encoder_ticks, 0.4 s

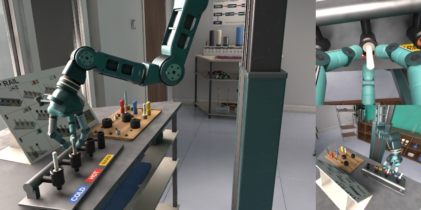R joints -35 14 96 10 -73 164, 426 262 115, -2 -4 -100, -63 -78 4, 22, tips 0 -18 152, 16 9 152, -17 10 152. Torso joints 741. Base. Camera 43 930 439, 18 -94 -29, -98 -18 -3
1648,2206,3140,2157,1213,3916,22,0,-18,152,16,9,152,-17,10,152,741,0,0,2048

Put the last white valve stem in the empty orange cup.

1681,2202,3278,2170,1078,3915,22,0,-19,153,16,9,152,-17,9,153,741,0,0,2048
